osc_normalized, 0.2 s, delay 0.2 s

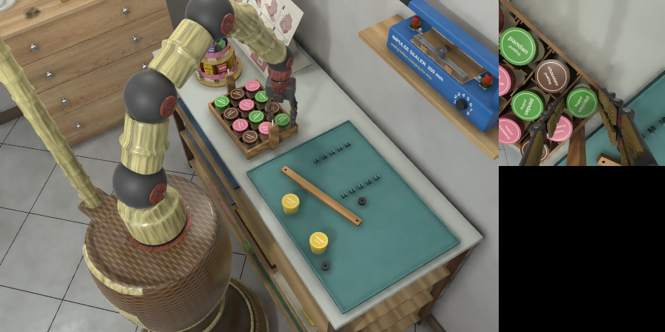R 621 6 893, 1 0 -100, 40 -92 0, 59. Base. Camera -272 -652 2199, 42 40 -82, 60 -80 -8

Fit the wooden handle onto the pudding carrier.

[0.000, -0.012, 0.001, 0.000, 0.000, 0.000, 0.09, 0.000, 0.000, 0.000]
